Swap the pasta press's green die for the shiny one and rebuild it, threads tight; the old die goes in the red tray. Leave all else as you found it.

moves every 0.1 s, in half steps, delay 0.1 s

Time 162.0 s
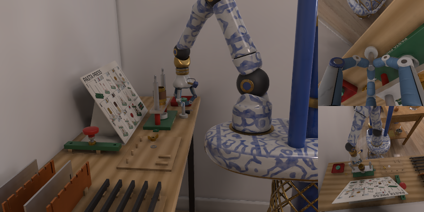C516 R521599593500600501400500494011t500487632i512507632m489507632e551481542

R500486500
R500468500
R501448498500494500500
R501432498500486500500
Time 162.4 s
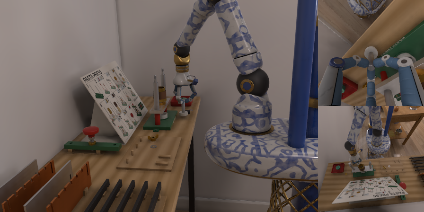C516 R521595593500600501400500493011t500487632i512507632m489507632e552480540

R500418500500476500500
R498410499498468499500
R494406499498464499500
R488408496500462500500
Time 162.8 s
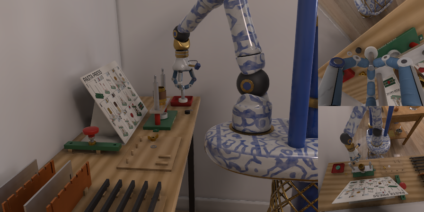C516 R521577593500600500403500475011t500487632i512507632m489507632e560477534

R475414491500462500500
R457422487498464499500
R438436481498464499500
R427450475500464500500
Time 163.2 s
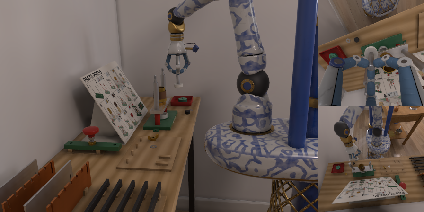C516 R514559591500600500414500450011t500487632i512507632m489507632e564476531

R422466473500464500500
R423478475500466500500
R438498481499474502500
R460512486499482502500
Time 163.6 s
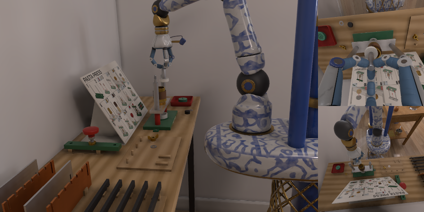C516 R498553586501600500429501429011t500487632i512507632m489507632e558477532

R480510494
R494504499500496500500
hold
hold
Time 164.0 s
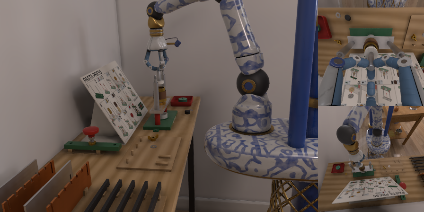C516 R495555585500600500434500425011t500487632i512507632m489507632e555478533

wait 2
R500508500
R500520500
R500530500
R500534500
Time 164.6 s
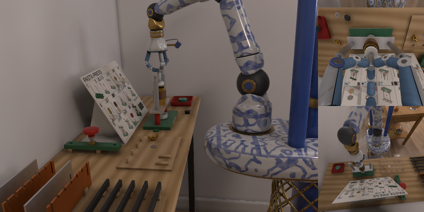C516 R495557585500600500434500425011t500487632i512507632m489507632e555478533

R500536500
R500536500
R500536500
R500538500
